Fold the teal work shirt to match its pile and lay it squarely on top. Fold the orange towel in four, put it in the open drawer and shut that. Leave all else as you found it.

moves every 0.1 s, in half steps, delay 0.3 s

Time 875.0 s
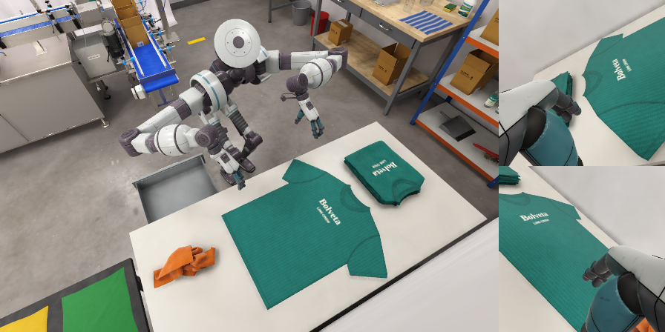C554 R466776434500600500568500426119t521486652i530630654m506630655e340755476 L564771505500600500433500574119t521514652i530370654m506370654e619739613

hold
R500496500 L500496500
R500488500e499488502 L500488500e499518491
R500474500e497472503 L497474501e499522487
R500462500e496456505 L497464501e495514485
R499456502500500500500e496442505 L499456502e494500489
R500444500e495432507 L500446500e491488490
R500438500e495422507 L500440500e491484486
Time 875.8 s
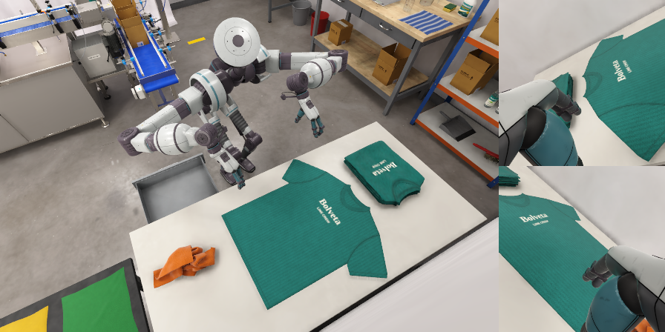C554 R466773434500600500568500426119t521486652i530630654m506630655e340753476 L564768505500600499433500574119t521514652i530370654m506370654e619741612

R500440500e495424507 L500442500e492482488
R500452500e495426507 L500448500e493478491
R503462499500500500500e496436505 L500462500499500497500e493478495
R501454498e495436507 L501458498e493476495
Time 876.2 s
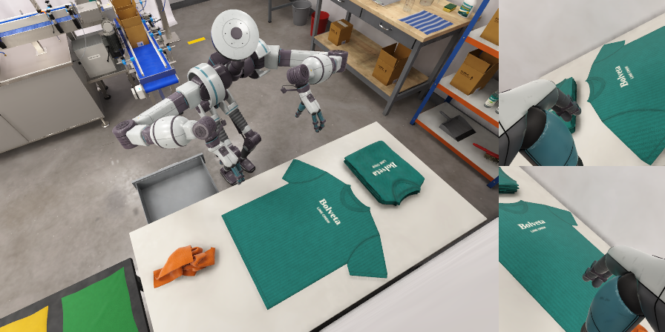C554 R466762435501600499568499426119t521486652i530630654m506630655e339740477 L564757506500600499433500574119t521514652i530370654m506370654e618740609

R500452500e495434507 L500452500e493474495
R500454500e495434507 L500454500e493472495
R499460502e497442507 L500460500e493476497
R500456500e497434507 L500456500e493472495
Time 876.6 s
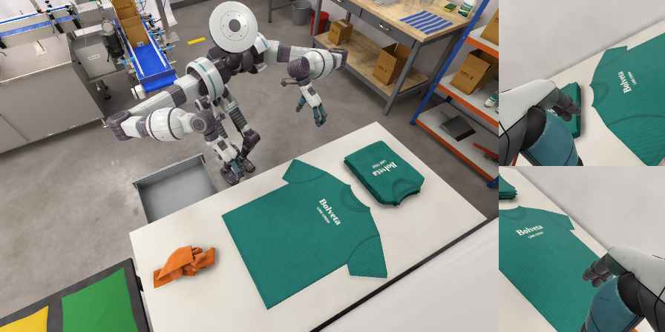C554 R466751434500600500568499426119t521486652i530630654m506630655e338722479 L564746505501600499433502574119t521514652i530370654m506370654e616734608

R501458498e497436507 L500458500e493472497
R500456500e496432509 L500458500e493474497
R500458500e496432509 L500456500e491474496
R500454500e496424511 L500456500e491472496
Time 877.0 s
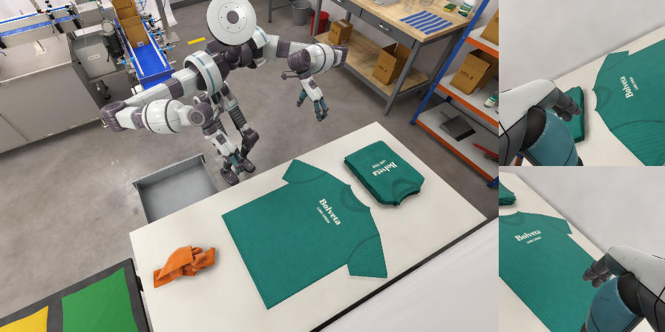C554 R466744435500600500568500426119t521486652i530630654m506630655e338712480 L564738506501600499433502574119t521514652i530370654m506370654e615730607

R500462500e496430509 L500462500e492474499
R500462500e497428512 L500462500e490476498
R500462500e497428512 L500464500e488480497
R500466500e499422513 L500468500e486484499
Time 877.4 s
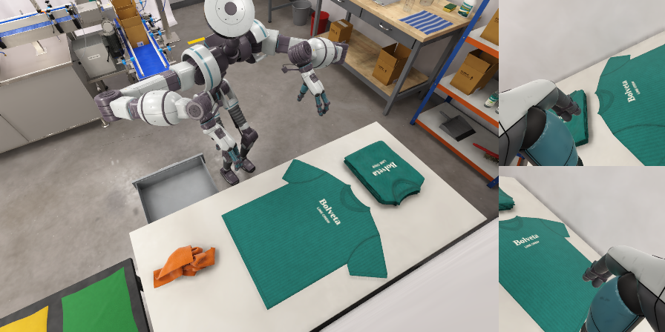C554 R466735434500600500568499426119t521486652i530630654m506630655e337697482 L564729506501600499433501574119t521514652i530370654m506370654e613724606

R500476500e500424511 L500478500502500501500e486488503
Re503442510 L501490498e486504499
R501500498502500501500 L501502498e491516494
hold
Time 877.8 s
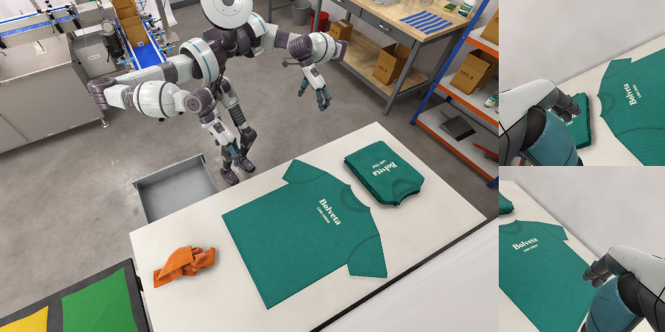C554 R466727435500600500568500426119t521486652i530630654m506630655e337682485 L564722506501600499433501574119t521514652i530370654m506370654e611720606

L501498498500500500500
hold
hold
R499498502 E496505
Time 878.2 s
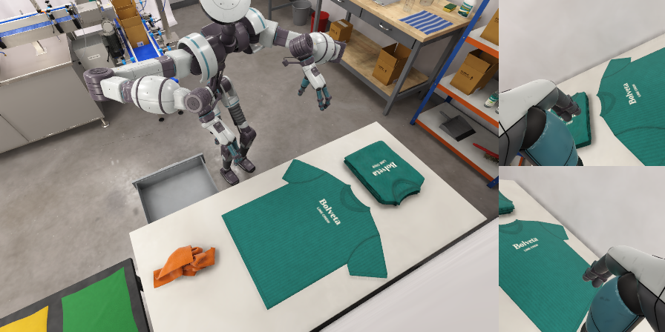C554 R466727434500600501568501426119t521486652i530630654m506630655e337673486 L564722506500600500433500574119t521514652i530370654m506370654e609722606

E479526
E456556
E435582
E429590
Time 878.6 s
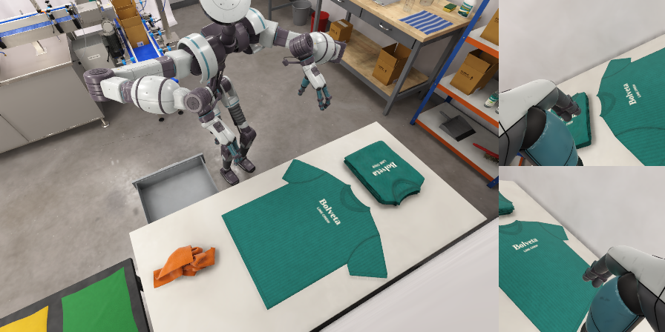C554 R466726434500600501568500426119t521486652i530630654m506630655e337674486 L564721505500600500433500574119t521514652i530370654m506370654e609721605

E441575
hold
hold
hold
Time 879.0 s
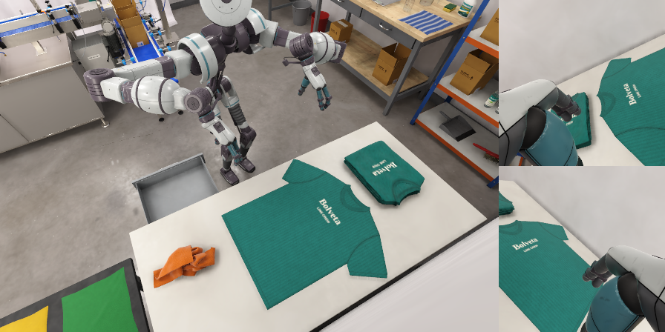C554 R466726434500600501568501426119t521486652i530630654m506630655e337674486 L564721505500600500433500574119t521514652i530370654m506370654e609721606

hold
hold
hold
hold
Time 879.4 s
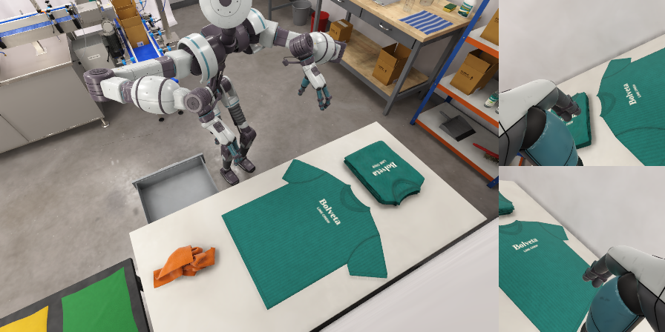C554 R466726434500600501568501426119t521486652i530630654m506630655e337674486 L564721505500600500433500574119t521514652i530370654m506370654e609721606

E507496
E528483
E561464
E594444
E617431
E621428
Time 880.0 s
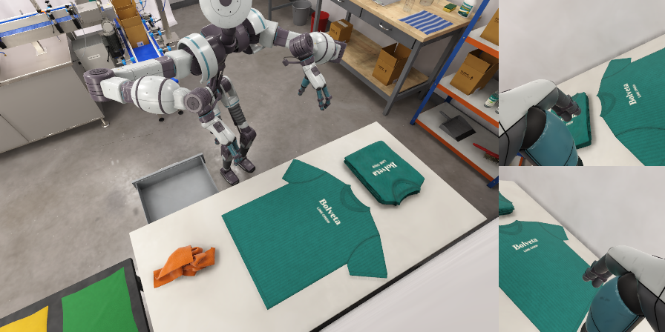C554 R466726434500600501568500426119t521486652i530630654m506630655e337674486 L564721505500600500433500574119t521514652i530370654m506370654e609721605

E606437
E573456
hold
hold
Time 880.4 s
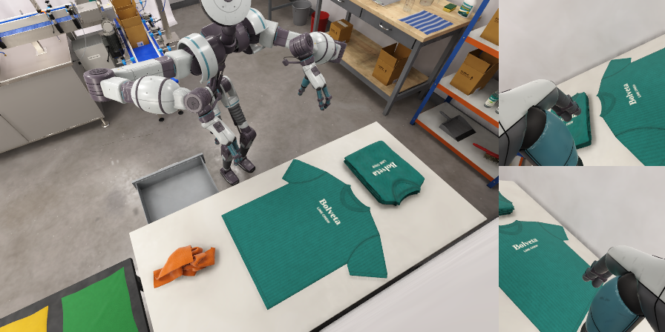C554 R466726434500600501568500426119t521486652i530630654m506630655e337674486 L564721505500600500433500574119t521514652i530370654m506370654e609721605

hold
hold
hold
hold
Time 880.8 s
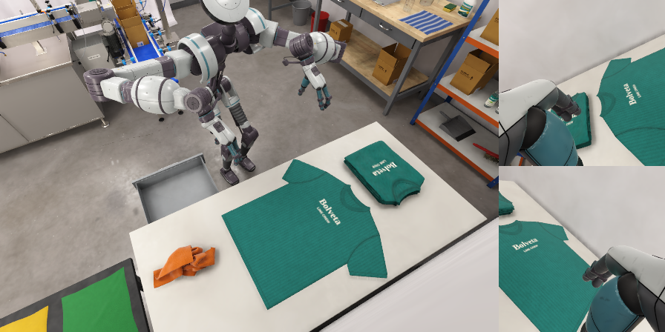C554 R466726434500600501568500426119t521486652i530630654m506630655e337674486 L564721505500600500433500574119t521514652i530370654m506370654e609721605

hold
B505500497
B515499490
B529498480
B542496471
B554495464
B562494459
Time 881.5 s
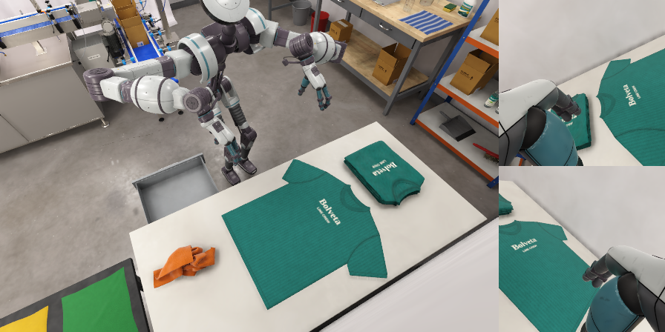C554 R465726434500600500567500426119t521486652i530630654m506630655e337674485 L564720504500600499434501575119t521514652i530370654m506370654e610721602

B566494456
B566493455
B563494457
B557495461
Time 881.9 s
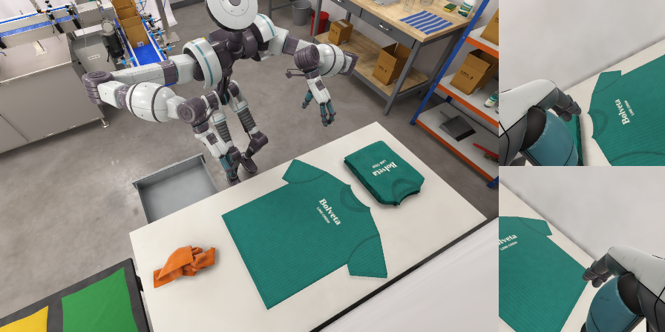C554 R460726415500600500560500420119t521486652i530630654m506630655e337674480 L565721476500600500441500581119t521514652i530370654m506370654e620721570

B548496467
B537496475
B523498484
B509499494
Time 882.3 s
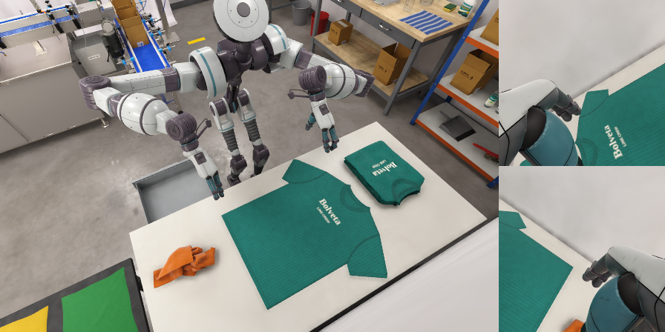C554 R451727393500600501549501413119t521486652i530630654m506630655e336674473 L562721440500600500452500587119t521514652i530370654m506370654e628721528

hold
hold
hold
hold
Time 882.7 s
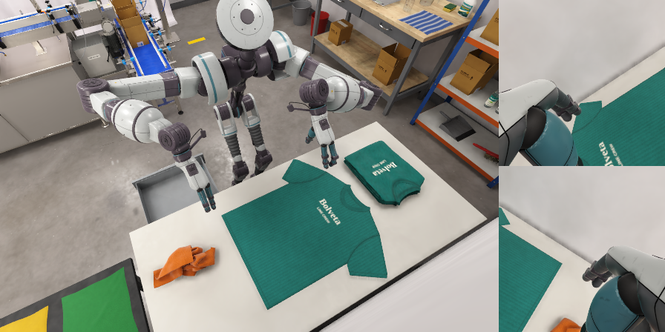C554 R446727384500600501545501411119t521486652i530630654m506630655e336674470 L560721425500600500456500590119t521514652i530370654m506370654e630721510

hold
hold
hold
hold
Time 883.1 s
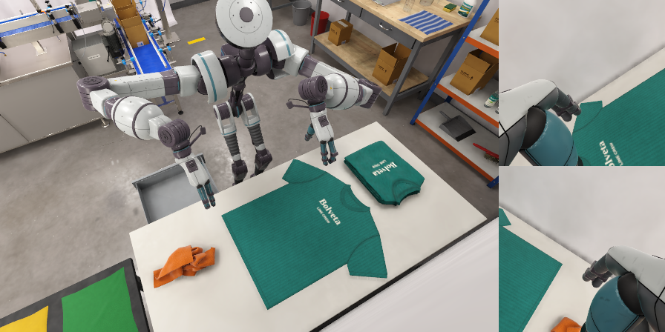C554 R446726386500600501545500411119t521486652i530630654m506630655e336674470 L559721427500600500456500590119t521514652i530370654m506370654e630721511

hold
R502502496 L504502497
R512508484t500503501i500497501m500496500 L516510490t500497501i500503501m500504500e513486518
R524514470t500507501i500493501m500493500 L532518485t500493501i500507501m500507500e525472535
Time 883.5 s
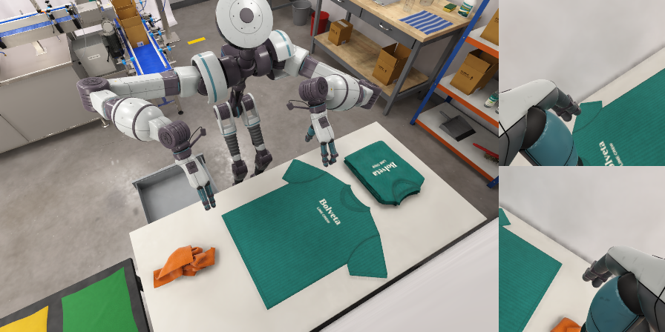C554 R446726385500600501545500411119t521486652i530630654m506630655e336674470 L559721427500600500456500590119t521514652i530370654m506370654e630721511

R539520457t500510501i500490501m500490500 L554524478t500490501i500510501m500510500e537462552
R549528446t500511501i500489500m500489500 L569534474t500489500i500511500m500511500e532476552
R556536436t500510500i500490500m500489500 L579544468t500490500i500510500m500511500e527502549
R559542431t500511500i500490500m500489500 L581550462t500490500i500510500m500511500e519522543
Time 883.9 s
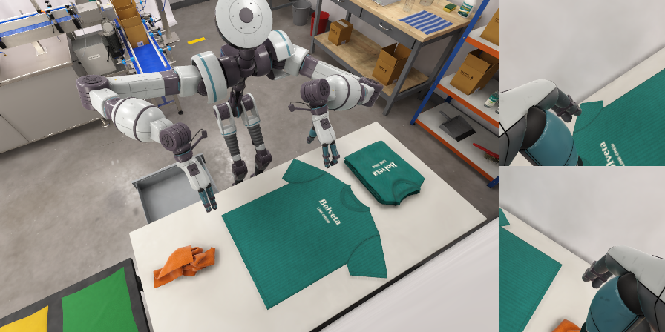C554 R448728382500600501545501411117t521489653i530626655m506627654e339668468 L562722425501600500456500590117t522511653i530374655m506373654e632719514

R558548428t500510500i500490500m500489500 L580554461t500489500i500510500m500511500e514526538
R556548432t500511500i500489500m500489500 L579554463t500488500i500511500m500511500
R554552437t500511500i500489500m500489500 L574558468t500488500i500511500m500512500
R552552441t500509500i500496500m500495500 L573560469t500496500i500502500m500501500e505540525
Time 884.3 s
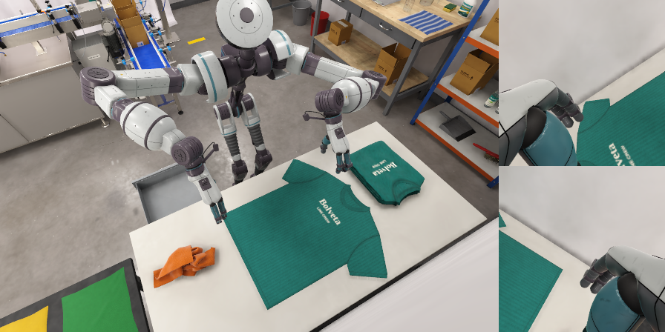C554 R458734371500600501545501411090t522503653i530613655m506613654e353655457 L577731419500600500456500590090t522498653i530387655m506387654e637717523

R549554442t500502500i500496500m500495500 L569562469t500485499i500509499m500505499e502542519
R547558441t500502500 L567564469t499500500i500502500m500502500e500536518
R544558444i500497500m500498500 L563564469t500501500i500501500m500501500e501526516
R542560447t500509499i500493499m500497499 L561566472498498499500t500504500i500499500m500502500
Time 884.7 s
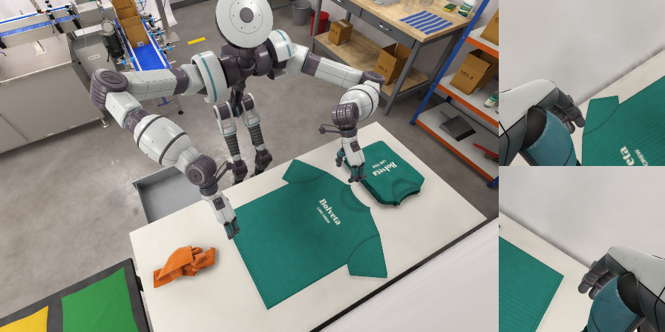C554 R469745358500600502545502411065t522515653i530600655m506601655e370650444 L592742412500600500456500590065t522485653i530399655m506399654e639723529

R540564451t500501500i500499500m500499500 L557570475m500501500
R537562452496500498500i500501500 L555566474t500499500
R536566455m500501500 L553570475
R533568456m500501500e554542460 L550574476
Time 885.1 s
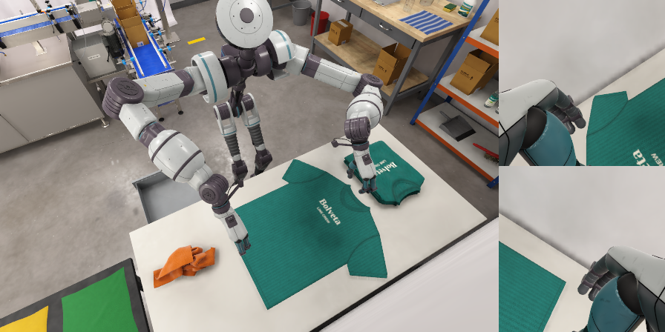C554 R479757346500600502545502411060t522518653i530597655m506598654e385653433 L605755406500600501456499590062t521483653i530401655m506400654e639730532

R531568460e539558461 L545574478
R528568462e533562465 L543574477
R526570466e539560466 L539574479
R526570466e532562471 L538572478
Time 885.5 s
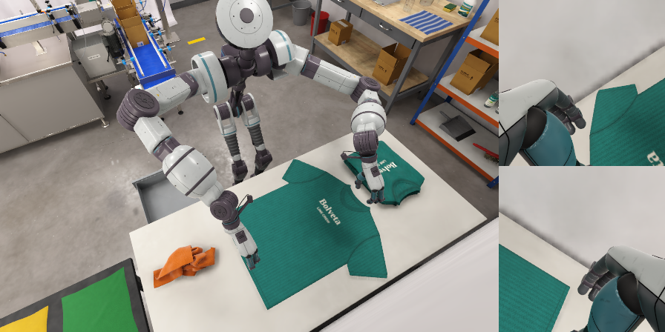C554 R487770337500600501545501411060t521518653i530598655m506598654e398659424 L616769401500600500455500589060t522482653i530402654m506401654e638735533

R524572470e528570471 L536576482
R522576473e532566476 L531580482e488524492
R520578474e539556479 L531578482e488522492
R518580478e543552481 L529580483e485524490
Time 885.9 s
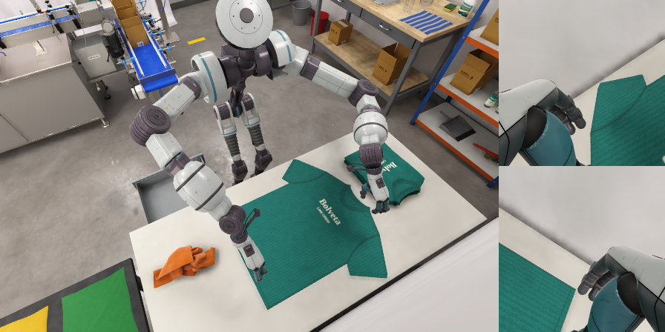C554 R492784330500600501545501410060t521518653i530598655m506598654e405672418 L624784396500600500455500589060t522482653i530402654m506401654e636740533

R515586483e542556483 L521586488
R512576484e535548488 L517576488
R508562488e530542490 L513562493
R503548495e519532494 L509550496
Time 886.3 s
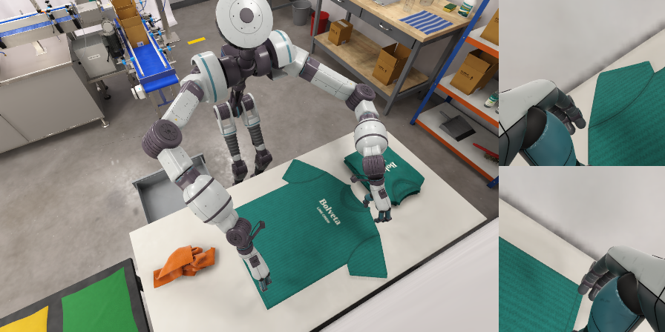C554 R497800325500600501545501411060t521518653i530598655m506598654e413684413 L631801392500600500455500589060t522482653i530402654m506401654e634745531

R503522495 L504522496
R500510500
hold
hold
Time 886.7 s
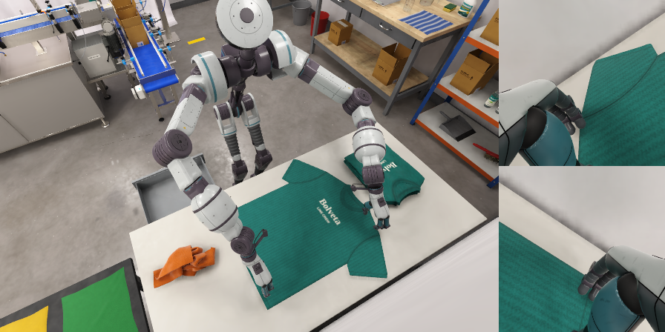C554 R499814322500600500545500410060t521518653i530598655m506598654e420694411 L634814390500600500455500589060t522482653i530402654m506401654e631750529

R496468504
R489438508
R488414510499498502500
R487424512e464456513
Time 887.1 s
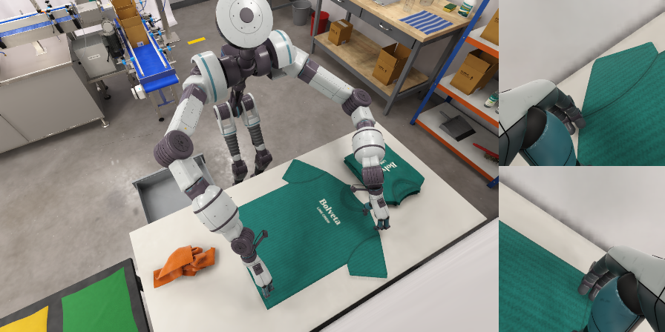C554 R499815323500600500544500410060t521518653i530598655m506598654e420694411 L634815390500600500455500589060t522482653i530402654m506401654e631751529

R494450508 L499500502
R497482501
hold
hold
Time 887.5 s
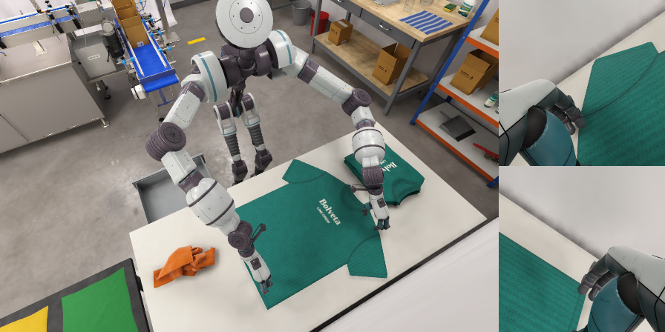C554 R497801324500600499545500411060t521518653i530598655m506598654e414684413 L634815390500600500455500589060t522482653i530402654m506401654e630750529

hold
R499498502
R499498502
R499498502
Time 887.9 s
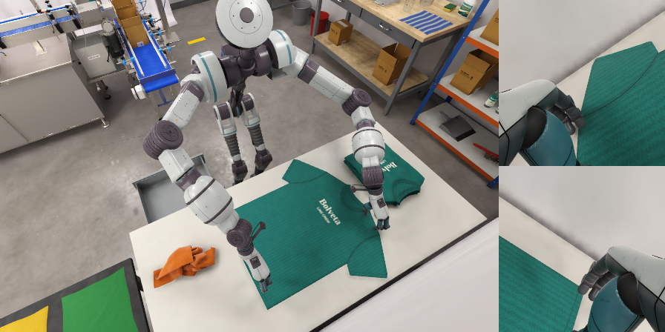C554 R497799324499600500545500411060t521518653i530598655m506598654e413683413 L634815390500600500455500589060t522482653i530402654m506401654e631751529

hold
hold
hold
hold
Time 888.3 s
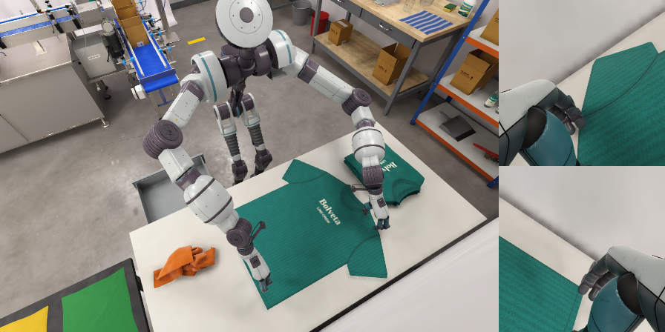C554 R496798325499600500545500411060t521518653i530598655m506598654e413683413 L634815390500600500455500589060t522482653i530402654m506401654e631750529

R500500500501502498500
R504500502502504496500
R506502505504508493500
R510502507508510488500e500500500
R512502508512514486500
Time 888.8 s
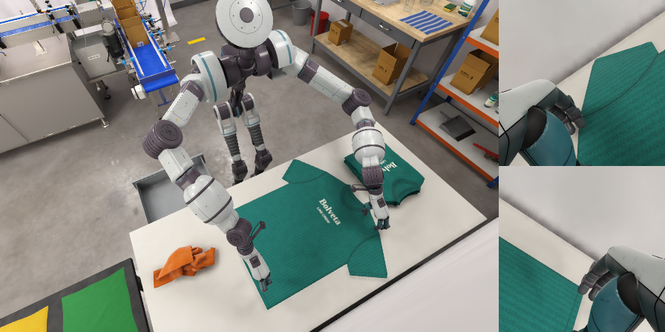C554 R496798325500600500544500410060t521518653i530598655m506598654e412683413 L634815390500600500455500589060t522482653i530402654m506401654e631750529

R516498508514520480500e500500500
R519500512516524477500
R521498512518528473500e500498500
R525496512521532470500e502496501
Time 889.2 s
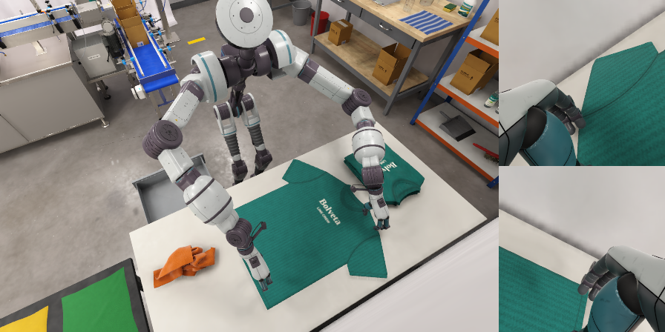C554 R499798327509599506537502407060t521518653i530598655m506598654e412683413 L634815390500600500455500589060t522482653i530402654m506401654e631750529

R529492510525536468500e505500498
R530492508529540465500e497504501
R529490505530544461500e497502501
R528488503532548458500e498504499
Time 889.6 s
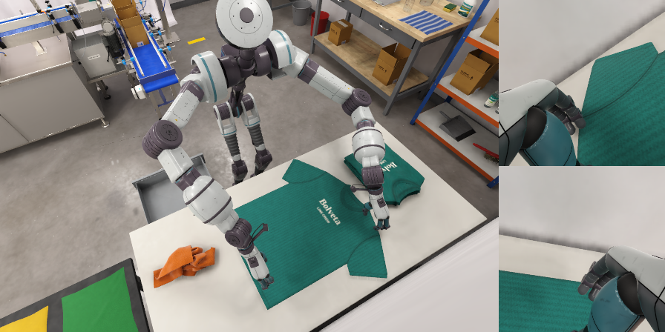C554 R505797329530594515518510402060t521518653i530598655m506598654e412683413 L634815390500600500455500589060t522482653i530402654m506401654e631750529

R527484500535552457500e496504500
R525480495538556454500e496504500
R523478489539558453500e498504499
R518478482542562452500e501504498
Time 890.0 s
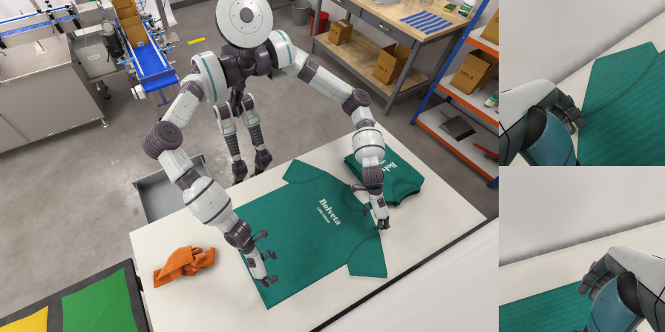C554 R512794331560577520492530405060t521518653i530598655m506598654e412684413 L634815390500600500455500589060t522482653i530402654m506401654e631751529

R513480478545564451500e500502500
R507480472547566450500
R498482468548570448500
R491484464550572449500
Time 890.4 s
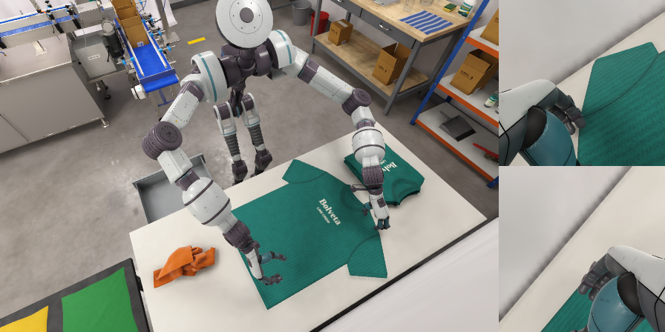C554 R517789327587548506471562427060t521518653i530598655m506598654e411684413 L634815390500600500455500589060t522482653i530402654m506401654e631750529

R483490462551572447500
R477494462552574445500
R468502462554576446500
R463506466554576446500
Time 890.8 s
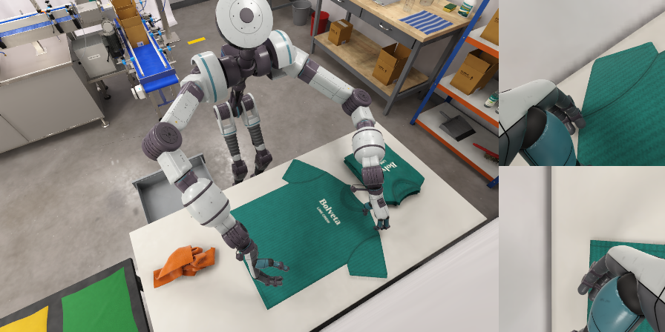C554 R517784319594518471473591470060t521518653i530598655m506598654e411685413 L634815390500600500455500589060t522482653i530402654m506401654e631751529

R457514470554578446500
R452520476554578444500
R449526481554578446500
R446532487554578446500
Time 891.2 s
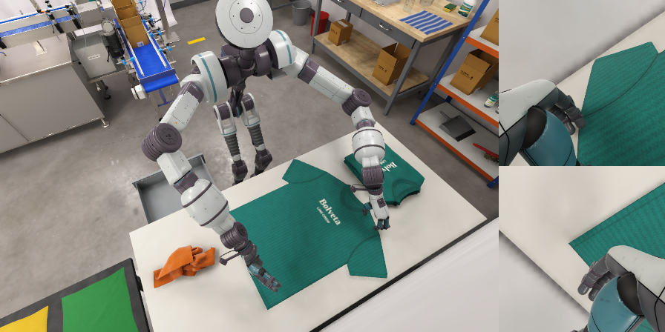C554 R508784309565505424513598517060t521518653i530598655m506598654e411686413 L634815390500600500455500589060t522482653i530402654m506401654e631751529

R444534492551578447500
R437538496548580448500
R444536501548580448500
R463530506545578446500
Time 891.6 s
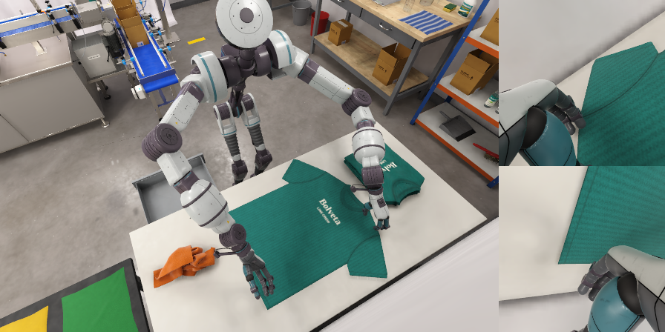C554 R497790305526518405556578530060t522518653i530598655m506598654e411687413 L634815390500600500455500589060t522482653i530402654m506401654e631751529

R487520509542574447500
R502518514541570449500
R510512516538566450500
R511514519537562452500
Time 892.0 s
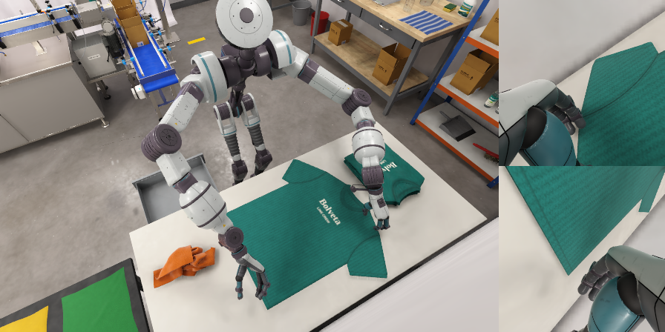C554 R485798306485547413590542508060t522518653i530598655m506598654e410687413 L634815390500600500455500589060t522482653i530402654m506401654e631751529

R513514518534560454500e504504500
R515510519532558458500
R519510521531554460500
R520506519529550463500e505504498
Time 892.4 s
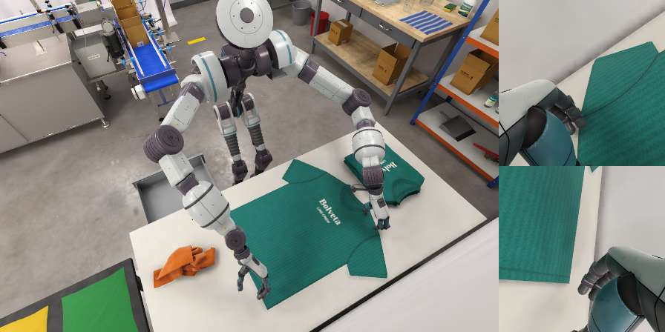C554 R487802311472576441595512471060t522518653i530598655m506598654e412688412 L634815390500600500455500589060t522482653i530402654m506401654e631751529

R520506519528546467500e510500498
R521504517526542470500e510500498
R517504515524538474500e503506499
R515504514521534477500e503504499
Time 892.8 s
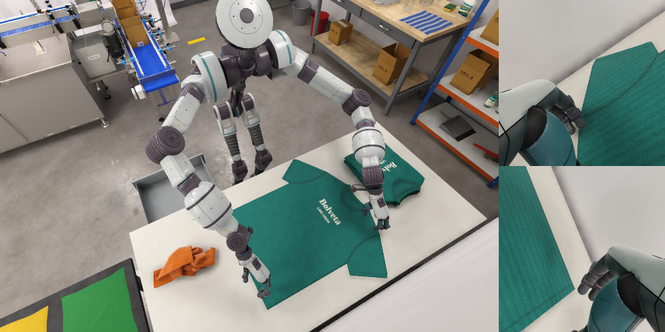C554 R491805316480594473576497435060t522518653i530598655m506598654e414689412 L634815390500600500455500589060t522482653i530402654m506401654e631751529

R516500512517530479500e502498501
R513500511515526483500
R511502510513520487500
R508500506510516489500
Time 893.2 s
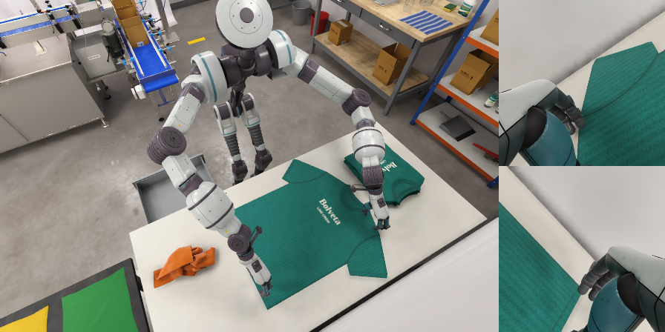C554 R495806320491599489558497419060t522518653i530598655m506598654e414690412 L634815390500600500455500589060t522482653i530402654m506401654e631751529

R507500504508512493500
R505498503
hold
hold
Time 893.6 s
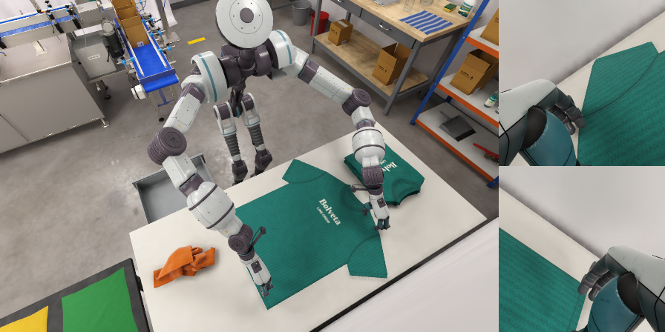C554 R497806322500600499545500411060t522518653i530598655m506598654e415691412 L634815390500600500455500589060t522482653i530402654m506401654e631751529

hold
hold
hold
R501502498
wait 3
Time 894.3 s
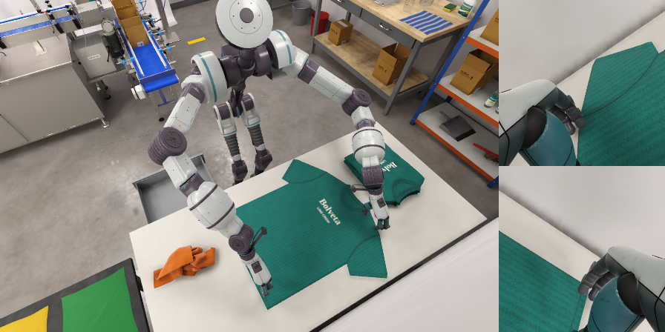C554 R498806322500600500545500411060t522518653i530598655m506598654e415691412 L634815390500600500455500589060t522482653i530402654m506401654e631751529

R500522500 L496504498
R500544500 L494508495
R498560499 L490514493502500501500
R499554497 L493512492
